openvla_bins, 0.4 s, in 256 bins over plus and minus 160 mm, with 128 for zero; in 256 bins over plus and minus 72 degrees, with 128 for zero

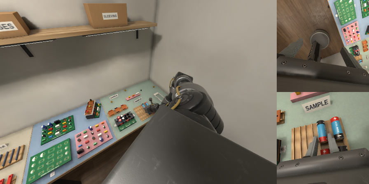R 75 161 955, -39 10 92, 84 -37 39, 28. L -470 237 111, 0 72 69, 14 -69 71, 110. Base. Head -52 44. Camera 806, 0 -72 -69

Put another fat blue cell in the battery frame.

128 124 124 128 128 128 0 128 128 128 128 128 128 255 128 128 128 128 128
